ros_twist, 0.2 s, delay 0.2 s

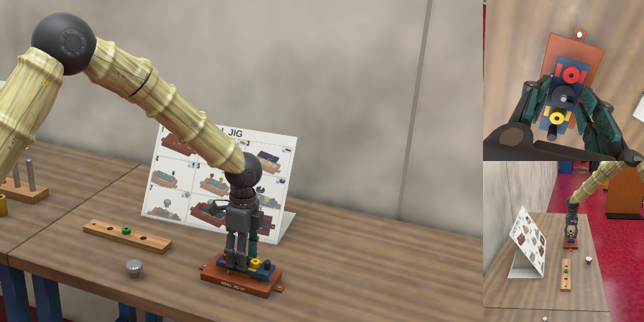R 535 -752 68, 0 0 -100, 95 -31 0, 52. Base. Camera -684 -874 875, 91 9 -41, 11 -99 2

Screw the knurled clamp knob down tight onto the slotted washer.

twist: {linear: {x: -0.002, y: 0.025, z: 0.085}, angular: {x: 0.00, y: 0.01, z: 0.17}}
gripper: {position: 0.064}
cmd_vel: {linear: {x: 0.000, y: 0.000}, angular: {z: 0.00}}
